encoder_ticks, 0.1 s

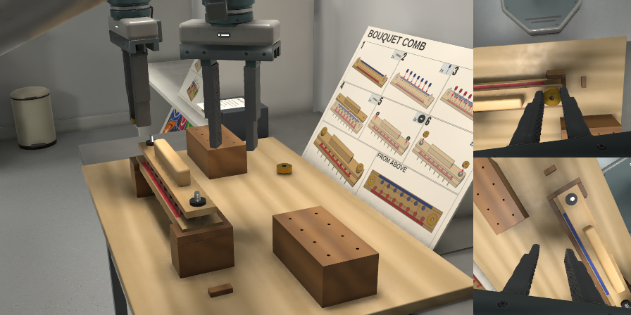R joints 121 36 -111 109 -68 81 16, 552 -173 169, 0 0 -100, -78 63 0, 42. L joints 143 9 -133 118 -45 49 74, 463 35 161, 0 0 -100, -6 100 0, 27. Torso joints 622. Camera 273 -921 441, 33 88 -35, 93 -37 -3
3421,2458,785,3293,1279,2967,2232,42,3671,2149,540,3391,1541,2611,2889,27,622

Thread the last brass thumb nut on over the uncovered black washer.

3421,2457,785,3293,1279,2967,2231,42,3655,2151,537,3377,1529,2614,2885,0,622
